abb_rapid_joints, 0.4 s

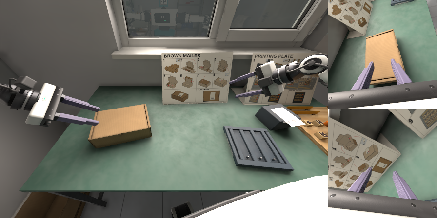R joints 111 94 -108 93 -74 51 -115, 519 -518 877, 66 22 -72, -68 -24 -70, 68. L joints 99 58 -101 95 -52 56 -72, 519 162 874, 14 -67 -73, -98 3 -21, 55. Torso joints 233. Base. Head -16 44. Camera 149 -23 1206, 69 -20 -69, -27 -96 0
T_ROB_R: MoveAbsJ [110.7,94.0,-108.3,93.2,-74.2,51.2,-115.3], vmax, fine, tool0;
T_ROB_R: g_MoveTo 68.4;
T_ROB_L: MoveAbsJ [98.7,58.3,-101.0,94.5,-51.7,56.4,-72.3], vmax, fine, tool0;
T_ROB_L: g_MoveTo 55.0;
Set_torso [232.9];
Set_base [0.0,0.0,0.0];
Set_head [-15.9,44.0];

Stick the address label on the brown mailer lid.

T_ROB_R: MoveAbsJ [110.7,94.0,-108.3,93.1,-74.1,51.2,-115.5], vmax, fine, tool0;
T_ROB_L: MoveAbsJ [98.9,58.2,-101.1,94.6,-51.8,56.5,-72.0], vmax, fine, tool0;
Set_base [0.0,0.1,-2.1];
Set_head [-15.7,44.0];
